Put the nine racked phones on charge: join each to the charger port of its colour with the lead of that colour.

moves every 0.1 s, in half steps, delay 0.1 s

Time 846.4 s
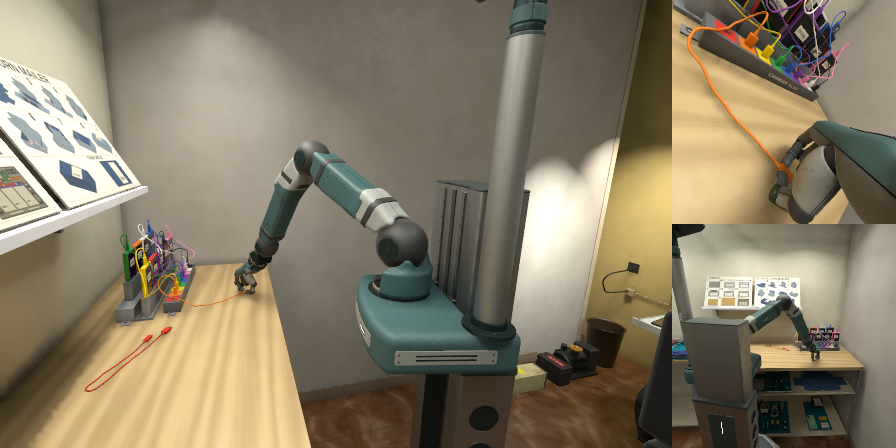C512 R423623531504599510419497558001t518535606i518558607m506545563e486501475

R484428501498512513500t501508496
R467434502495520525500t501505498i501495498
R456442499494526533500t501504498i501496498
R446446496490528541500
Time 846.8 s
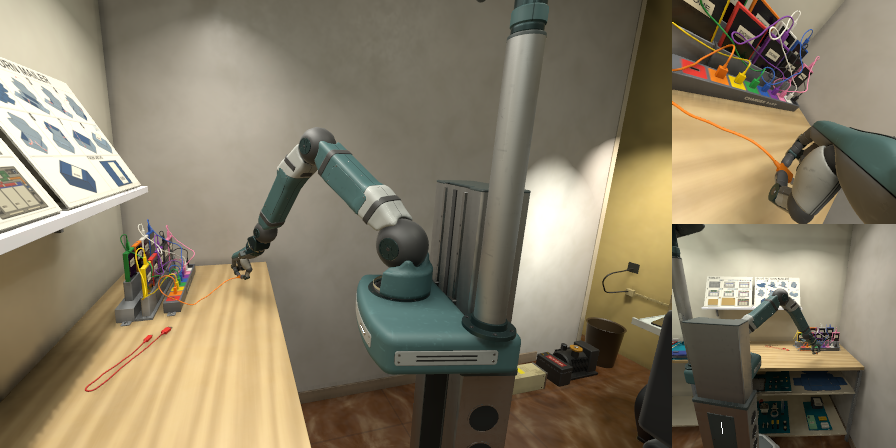C512 R416609531488599507429486569001t518535606i518558608m506545563e489495470

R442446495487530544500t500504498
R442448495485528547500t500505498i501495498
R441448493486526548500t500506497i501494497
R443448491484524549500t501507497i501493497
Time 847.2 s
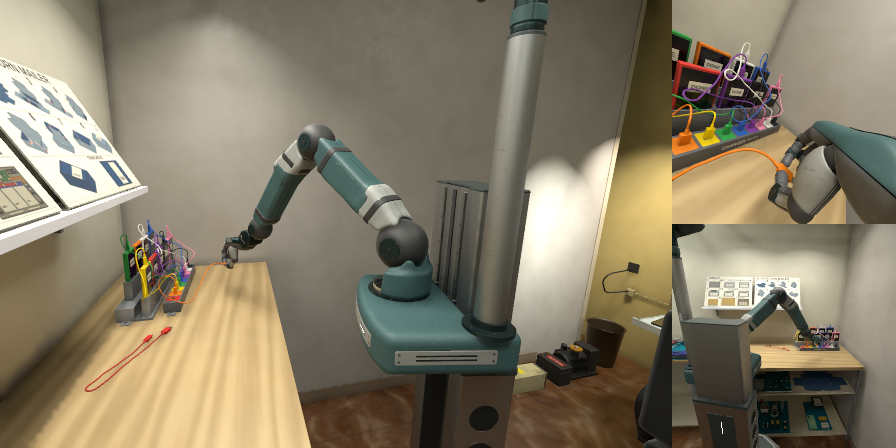C512 R402597529456590503452474584001t518535606i519558608m506545563e488493468

R442450489482520550500t501508496i501492496
R439452488480518550500t501509495
R439452488478516551500
R441452485476514550500
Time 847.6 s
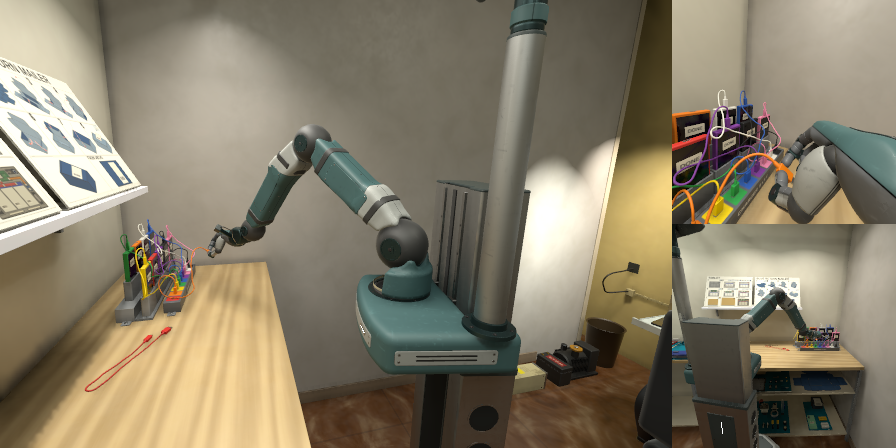C512 R388585527427568499475474593001t518535606i518558608m506545563e485495466

R440452483476510550500i502491495
R440454483474508550500
R438456482473504548500
R431456480473502546500
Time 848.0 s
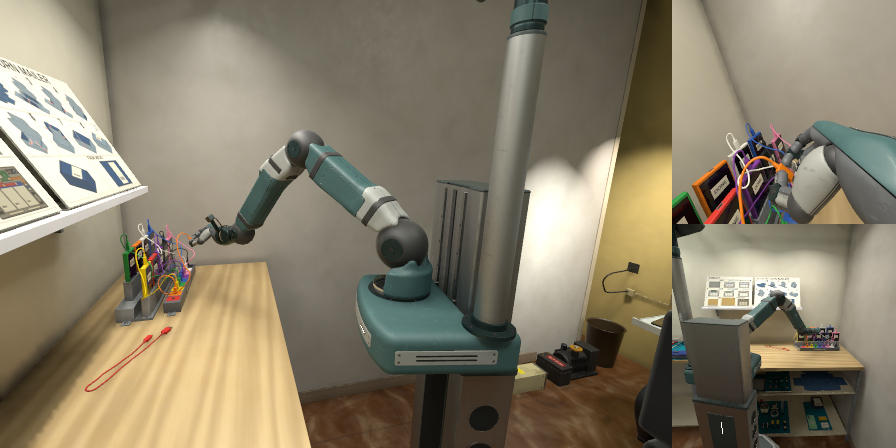C512 R376575524409541494487484598001t518536606i519558608m506545563e481498465

R424460478476498543500
R417468478481494533500
R413478477488492521500
R414486479492492509500
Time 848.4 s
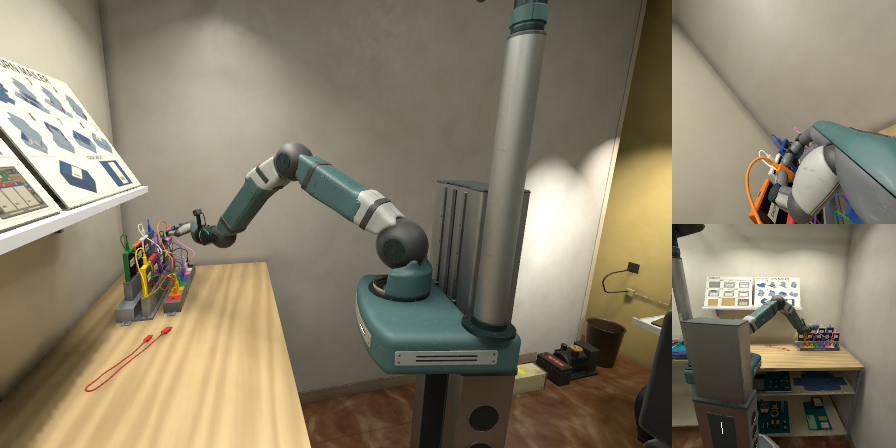C512 R356566518402512487486498599001t518536606i519558608m506545563e472508463

R418492480499492503500
R431506482500494500500
R448518487500496500500
R466528492500496500500
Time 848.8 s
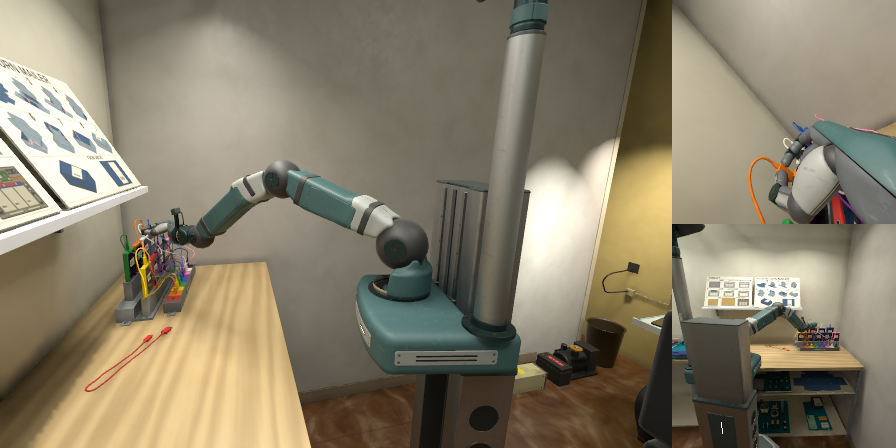C512 R341566514402510481481499598001t518536606i519558608m506545563e466520462

R479532494
R491522499t501507497i501492495
Rt500504499i500495497
R503500501t500503499i500496497
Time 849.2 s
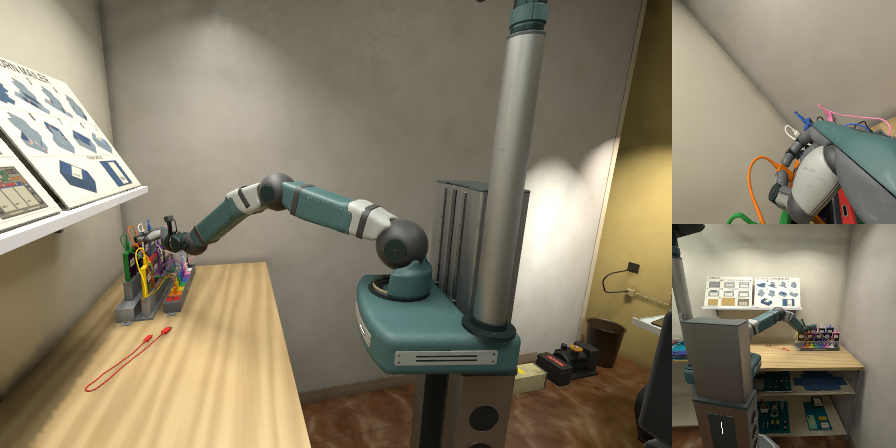C512 R338571513402510481480499598001t518536606i518558608m506545563e464525462

hold
hold
Ri501496498
hold
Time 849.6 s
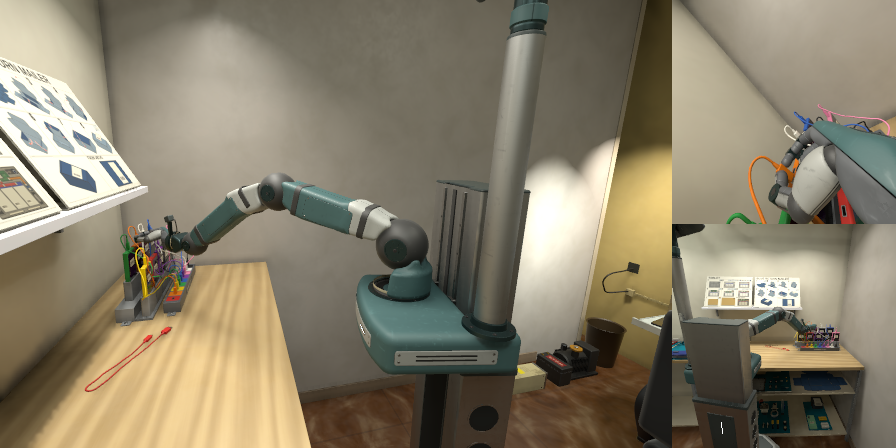C512 R338571513402510481480499598001t518535606i518558607m506545563e464525462

hold
hold
hold
hold
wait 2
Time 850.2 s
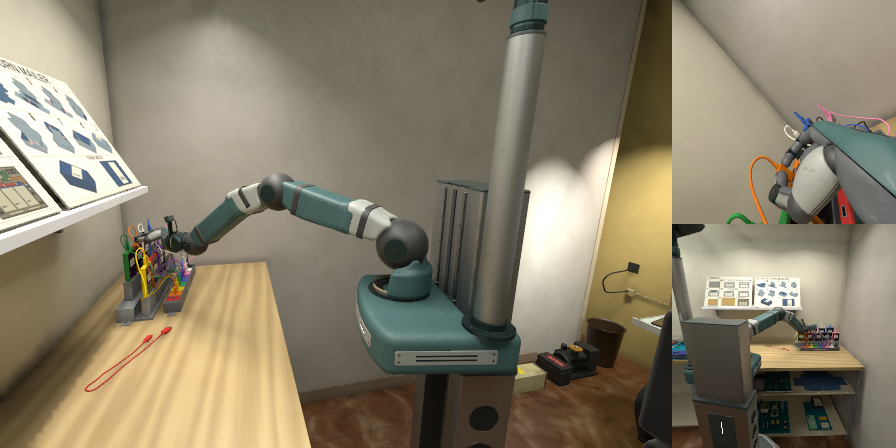C512 R338571513402510481480499598001t518535606i519558608m506545563e464525462

R513486502
R529474506500502500500
R545474511500504500500
R557482514500504500500
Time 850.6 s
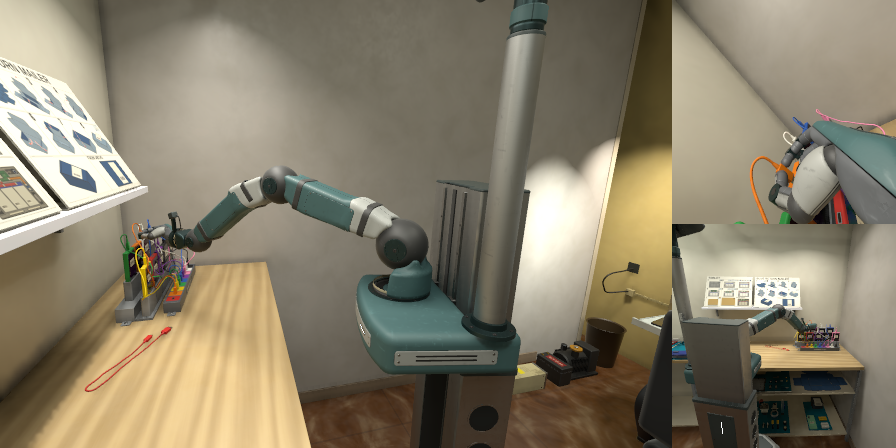C512 R344567514402510482482499598001t518535606i519558608m506545563e467517462

R569490514500506500500t501504498
R580496515501508497500t501505498i501495497
R586502513504508492500t501506498i501494497
R586508515508508487500t501507497i501493496
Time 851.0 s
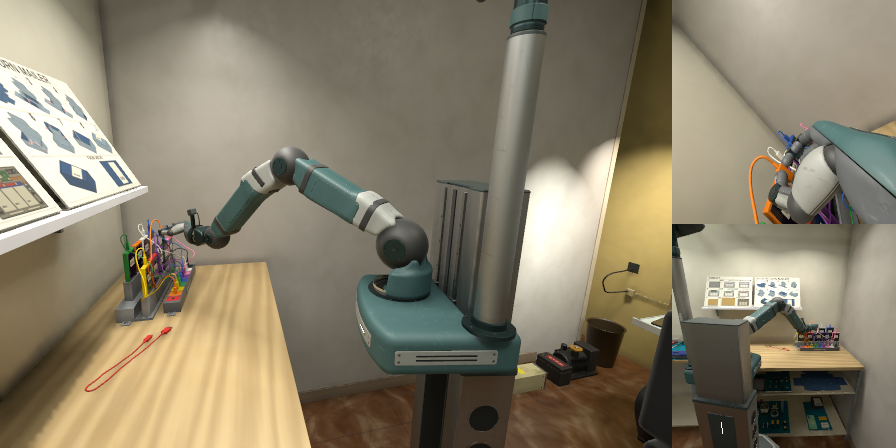C512 R361566518402512488487498599001t518536606i519558607m506545563e474505463

R585514515513506475500i501492496
R581520516520504462500t501509496i502491495
R570524516524500455500i502491495
R560528517524496450500
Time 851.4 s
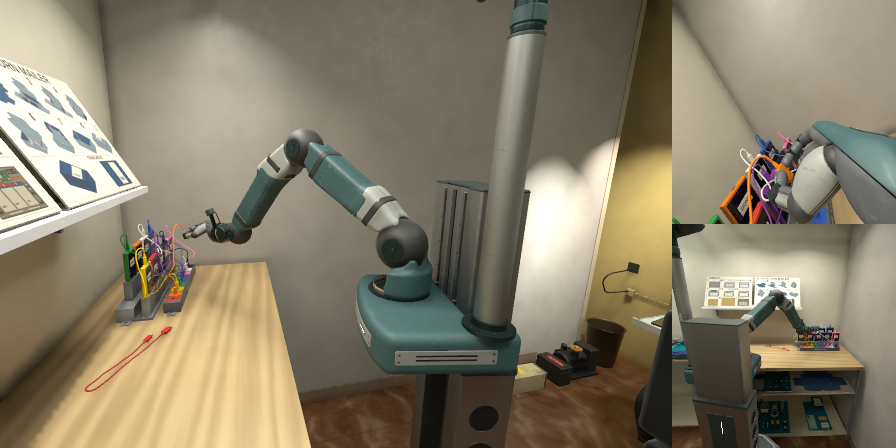C512 R377570521406533493489489599001t518536606i519558608m506545563e481497463

R553530517522494449500
R551530515522490449500t501507496i501492496
R548530514522486449500t501508495i501491495
R548530514520484450500t500505497i500494497
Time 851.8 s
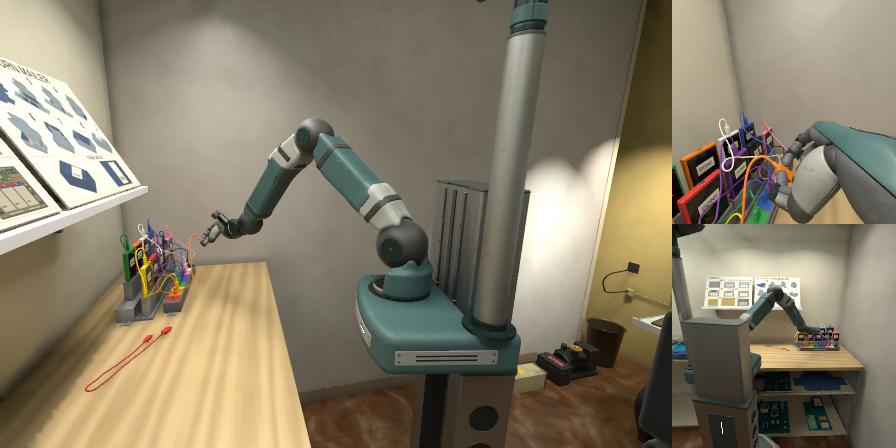C512 R389578524425566497477478595001t518536606i519558608m506545563e487491463

R550532512517482448500t500503499i500496498
R547530510515480449500t500504498
R547530510514478452500t500505498i501494497
R547534510512474452500t500504498i501496498
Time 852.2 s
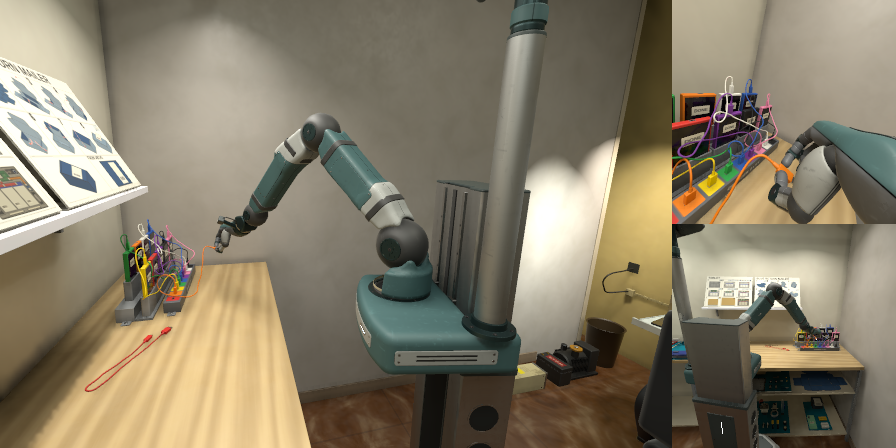C512 R401586527454589498456479587001t518535606i518558608m506545563e491488463

R549538510510472453500
R549544510509472455500
R545550509505474463500
R540556508504480472500
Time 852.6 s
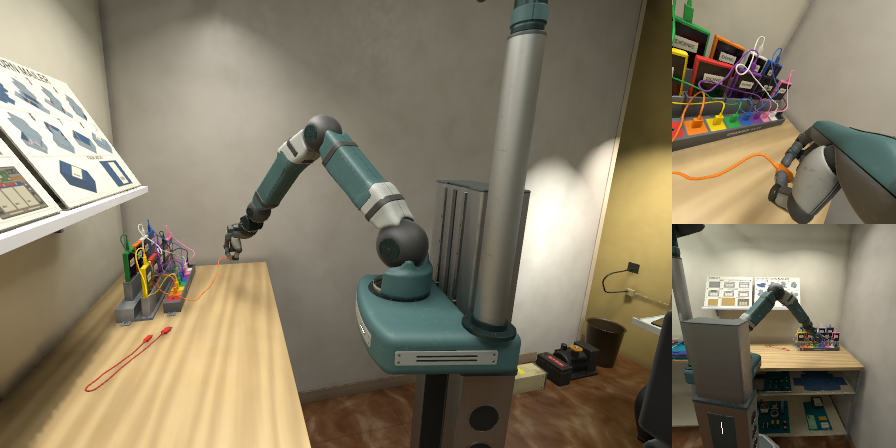C512 R413596529490599499432494573001t518535606i519558608m506545563e492489466

R532556509502486480500
R526556509500492487500
R519554509
R517552507
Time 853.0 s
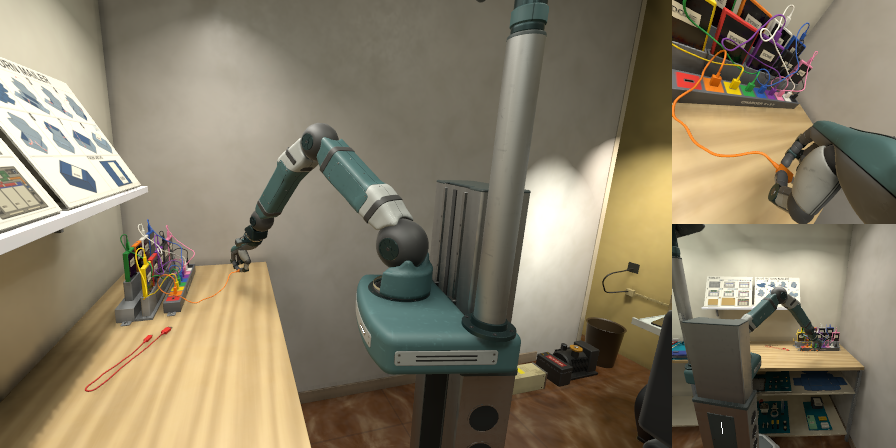C512 R420609531500600500427500568001t518535606i519558608m506545563e490494471

R516552505500502500500
R514550506500504500500
R513544507
R510536505
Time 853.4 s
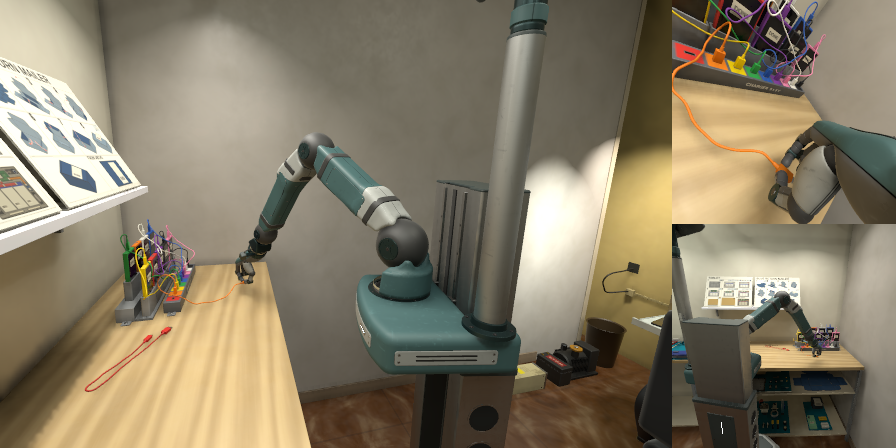C512 R423619532500600500428500570001t518535606i519558608m506545563e487500475

R507520502
hold
hold
hold
hold
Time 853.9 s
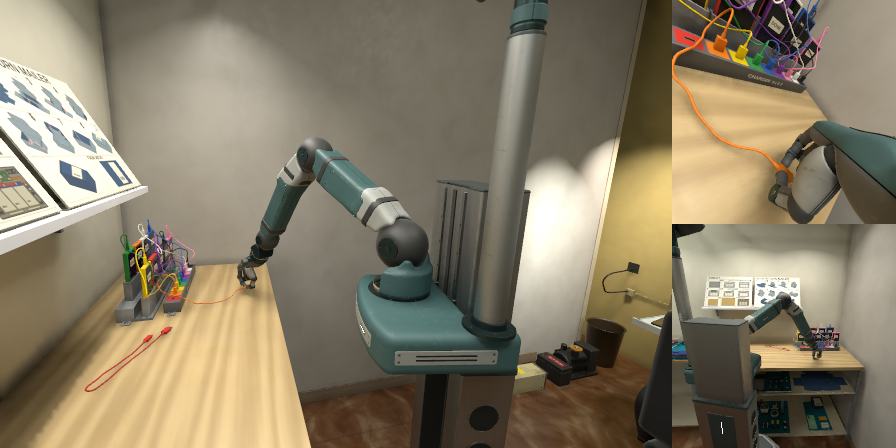C512 R424622532500600500428500570001t518535606i519558608m506545563e487501476

R500508500504496499500
R500518500505490496500
R500524500506488494500
R498522501506488494500
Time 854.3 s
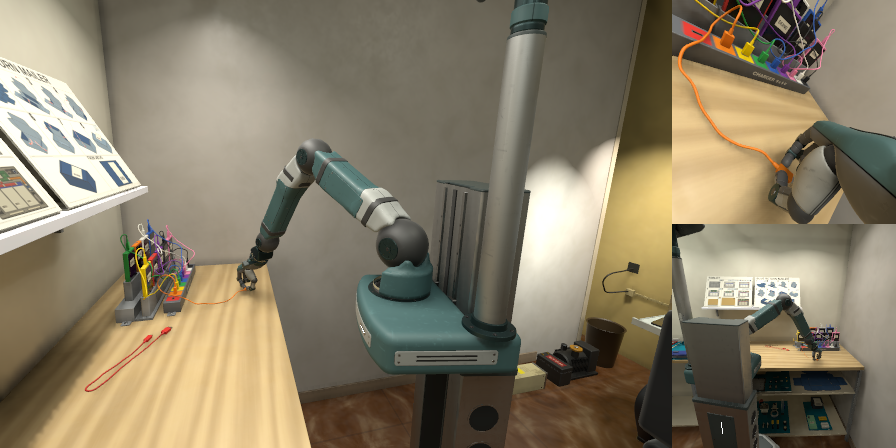C512 R424625533503600503424500565001t518535606i519558608m506545563e486503476

R500512500
hold
hold
R500502500t500502499i500497498m500500501
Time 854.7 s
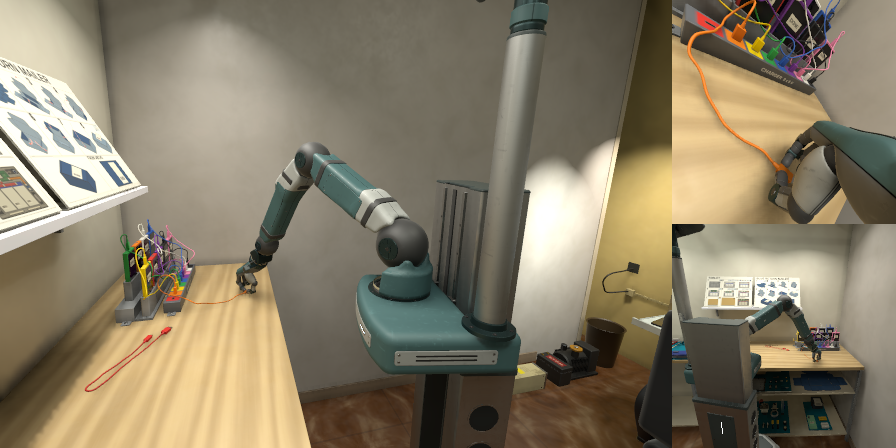C512 R424627533504600505422500563001t518535606i519558608m506545563e485505477

R500506500m500500502
R500508500t500501500i500498499m500499503
R500508500m500499503
R500508500m500499503
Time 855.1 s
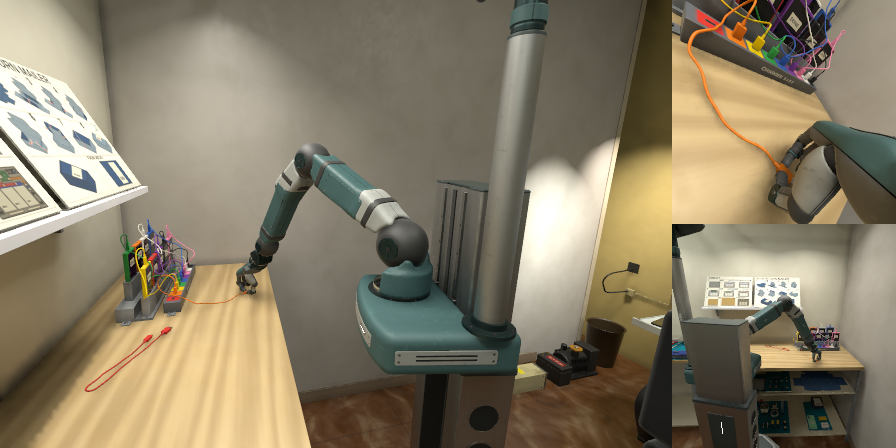C512 R424627533504600505422500563001t518535606i518558607m506544565e485505477

R499510498
hold
hold
Rm500500501
Ri500499500m500500502
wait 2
R502508499499498498500t501505498i501496499
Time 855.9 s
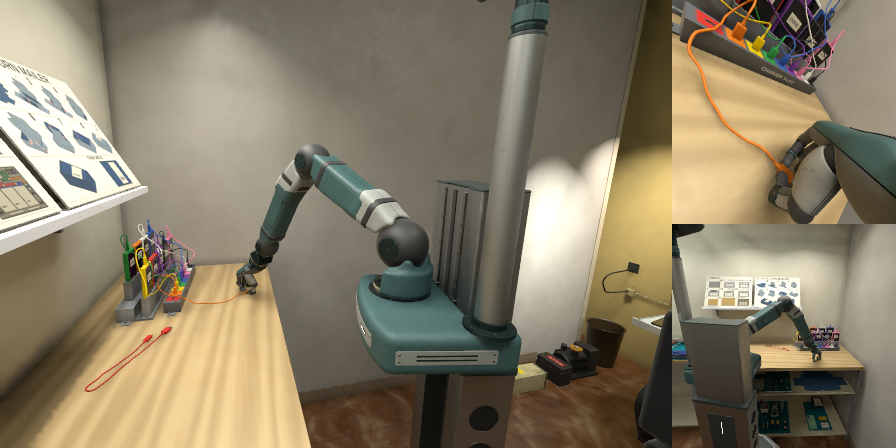C512 R423628533503600505423499563001t517535606i518558607m506543569e485505477

R502506499t501510496i501492497
Rt502514493i502488494m500501498
Rm500500497
hold
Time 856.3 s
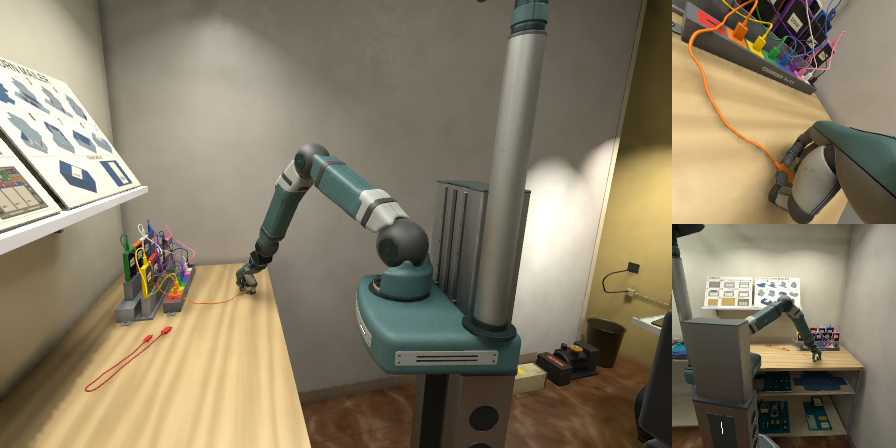C512 R423627533504600506422500563001t518535606i518558607m506544568e485505477

Rm500500497
hold
hold
Rt502515491i503486492m500501498
Rt502516491
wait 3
